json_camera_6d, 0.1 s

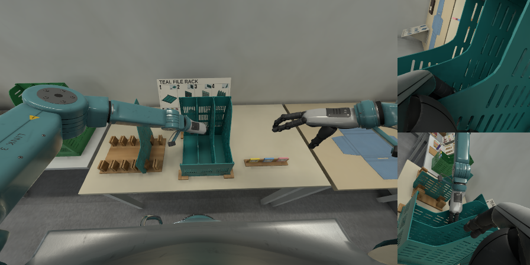R 298 13 415, -15 51 84, -88 -47 13, 96, tips 15 -12 123, 21 106 124, 4 106 125. L -5 -4 679, -3 12 99, -100 -2 -3, 13, tips 15 -33 124, 22 -60 125, 4 -61 125. Base. Camera 679, 0 -60 -80
{"right": {"position": [0.298, 0.013, 0.415], "rotation": [-0.459, 0.719, -0.521, -0.875, -0.467, 0.126], "gripper": 0.096, "thumb": [0.015, -0.012, 0.123], "index": [0.021, 0.106, 0.124], "middle": [0.004, 0.106, 0.125]}, "left": {"position": [-0.005, -0.004, 0.679], "rotation": [-0.012, 0.993, -0.121, -1.000, -0.016, -0.026], "gripper": 0.013, "thumb": [0.015, -0.033, 0.124], "index": [0.022, -0.060, 0.125], "middle": [0.004, -0.061, 0.125]}, "base": [0.000, 0.000, 0.000]}

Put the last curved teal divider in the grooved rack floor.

{"right": {"position": [0.298, 0.013, 0.415], "rotation": [-0.459, 0.720, -0.521, -0.875, -0.467, 0.126], "gripper": 0.096, "thumb": [0.015, -0.012, 0.123], "index": [0.021, 0.106, 0.124], "middle": [0.004, 0.106, 0.125]}, "left": {"position": [-0.005, -0.004, 0.679], "rotation": [-0.012, 0.993, -0.121, -1.000, -0.016, -0.026], "gripper": 0.018, "thumb": [0.015, -0.030, 0.124], "index": [0.022, -0.063, 0.125], "middle": [0.004, -0.063, 0.125]}, "base": [0.000, 0.000, 0.000]}
